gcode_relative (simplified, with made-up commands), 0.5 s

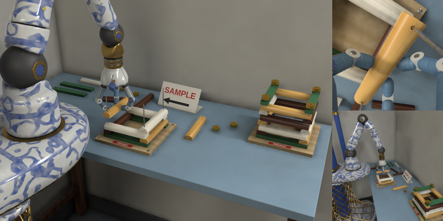R 370 8 882, -1 0 -100, -19 98 0, 33, tips 0 -28 133, 18 12 132, -21 12 132. Base. Camera -430 -826 1463, 70 55 -46, 61 -79 0

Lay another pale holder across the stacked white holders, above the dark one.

G91 G1 X0.5 Y0.3 Z-19.0 A0.0 B0.0 C0.0 S36.7
M100 (thumb) 0.0 -8.3 2.5
M100 (index) 1.8 7.0 1.7
M100 (middle) -1.6 4.8 1.3
